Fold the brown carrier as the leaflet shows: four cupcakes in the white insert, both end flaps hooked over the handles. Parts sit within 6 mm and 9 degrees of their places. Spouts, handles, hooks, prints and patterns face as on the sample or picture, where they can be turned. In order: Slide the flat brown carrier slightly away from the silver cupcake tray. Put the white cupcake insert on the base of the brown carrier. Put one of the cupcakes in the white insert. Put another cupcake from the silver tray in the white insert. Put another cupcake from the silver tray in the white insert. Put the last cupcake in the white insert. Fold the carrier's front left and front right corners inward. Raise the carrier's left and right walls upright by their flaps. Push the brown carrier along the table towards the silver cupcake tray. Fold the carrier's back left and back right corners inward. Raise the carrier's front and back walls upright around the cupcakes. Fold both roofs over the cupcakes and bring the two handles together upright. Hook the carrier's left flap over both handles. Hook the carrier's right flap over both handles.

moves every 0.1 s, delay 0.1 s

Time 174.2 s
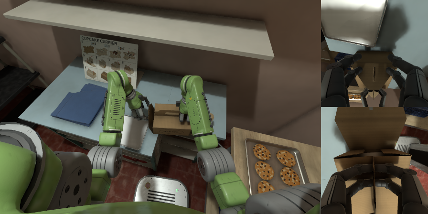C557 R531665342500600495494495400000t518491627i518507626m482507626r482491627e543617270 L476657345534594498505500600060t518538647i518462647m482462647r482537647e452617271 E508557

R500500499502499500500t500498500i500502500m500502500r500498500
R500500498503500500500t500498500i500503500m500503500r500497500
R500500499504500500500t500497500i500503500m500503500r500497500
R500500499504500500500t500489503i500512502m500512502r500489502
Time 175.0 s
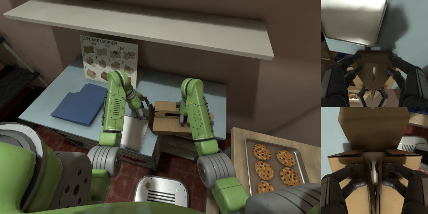C557 R530666342500600503495503400035t518474630i518526630m482526630r482474630e544620266 L476657345534594498505500600060t518538647i518462647m482462647r482538647e452617271 E508557

Rt500494503i500498500m500498500r500502500
Rt500502500i500481492m500481492r500518493
Rt500510497i500471486m500471486r500528487
Rt500514495i500477488m500477488
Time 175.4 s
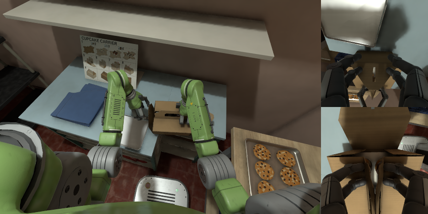C557 R530666342500600504495504400030t518474632i518520627m482520627r482477628e544620265 L476657345534594498505500600060t518538647i518462647m482462647r482538647e452617272 E508557

Rt500509495i500485495m500485495r500518493
Rt500502499i500496504m500497504r500507501
Rt500498501i500501506m500501506r500503503
Rt500490505i500522510m500522510r500484507
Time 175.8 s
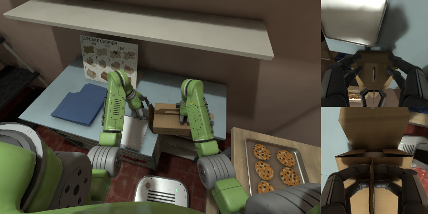C557 R530666342500600504494504400004t518486626i518506623m482506623r482490626e544620265 L476657345534594498505500600060t518538647i518462647m482462647r482538647e452617272 E508557

Rt500491504i500526508m500526508r500481505
Ri500526506m500526506r500479504
Ri500517502m500517502
Rt500499502
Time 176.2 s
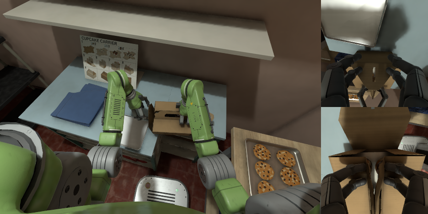C557 R530666342500600504495504400038t518476631i518531632m482531632r482472631e544620265 L476657345534594498505500600060t518538647i518462647m482462647r482538647e452617271 E508557

Rt500500501i500503500m500503500r500498501
Rt500500499i500498499m500498499r500501500
Rt500501498i500495499m500495499r500505499
Ri500493499m500492499r500507499
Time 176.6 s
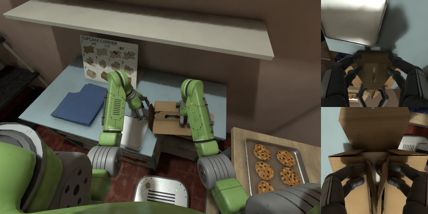C557 R530666342500600504495504400044t518475631i518535632m482535632r482469632e544620265 L476657345534594498505500600060t518538647i518462647m482462647r482538647e452617271 E508557

Ri500492499m500491499r500507499
Ri500492499m500492499r500506499
R500499499499500500500i500493499m500493499
R500498499498500500500i500494500m500494499r500503500
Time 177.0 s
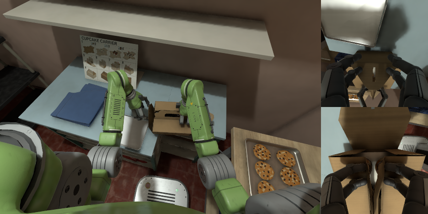C557 R530666342500600504495504400035t518476630i518527631m482527631r482476630e544620265 L476657345534594498505500600060t518538647i518462647m482462647r482538647e452617271 E508557

hold
R501499499499500500500i500497500
Rm500498500
Rm500499500
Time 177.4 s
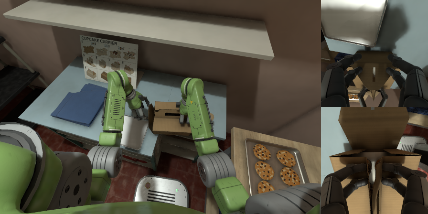C557 R530665342500600502495502400030t518476630i518523631m482523630r482478630e544619266 L476657345534594498505500600060t518538647i518462647m482462647r482538647e452617271 E508557

R500500499m500501500r500500501
hold
Ri500500499r500499501
Rm500501500
Ri500501499
Ri500501500
